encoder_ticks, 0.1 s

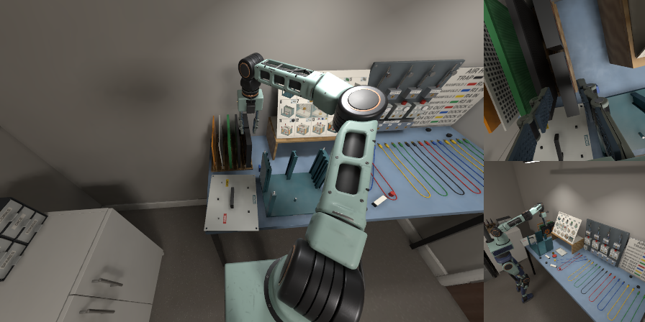R joints 35 68 84 78 -72 84 43, 636 49 223, 11 0 -99, -1 -100 0, 43. Torso joints 434. Base. Head -5 49. Camera -2 129 728, 66 -5 -75, -8 -100 0
2442,2825,2998,2940,1233,3003,2535,43,434,0,0,2048,1997,2601

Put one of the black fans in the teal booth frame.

2442,2830,2992,2944,1230,2995,2537,43,434,0,0,2048,1998,2599
